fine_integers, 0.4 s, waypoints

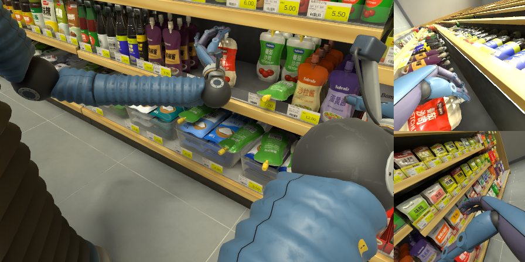R 797 -17 657, 45 86 -26, 89 -46 0, 116, tips 15 -27 139, 23 111 142, 6 111 142, -11 111 137. L 670 575 602, 65 62 44, 71 -71 -4, 0, tips 17 -34 144, 22 -46 139, 5 -47 138, -15 -147 125. Camera 468 -317 866, 10 81 -58, 99 -13 -2
79749,-1747,65684,-17854,-10790,-13707,11620,1504,-2702,13872,2304,11070,14224,606,11095,14215,-1054,11149,13747,66971,57479,60167,-12970,-4943,-20357,0,1665,-3408,14417,2243,-4625,13856,505,-4657,13825,-1508,-14746,12501

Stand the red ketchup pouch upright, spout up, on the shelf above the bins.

79749,-1739,65701,-17838,-10794,-13725,11620,1502,-2701,13872,2305,11069,14224,606,11094,14215,-1056,11148,13747,66817,57275,59676,-12976,-4954,-20357,0,1598,-4370,14371,2113,-4185,13617,522,-3993,13532,-1503,-14751,12498
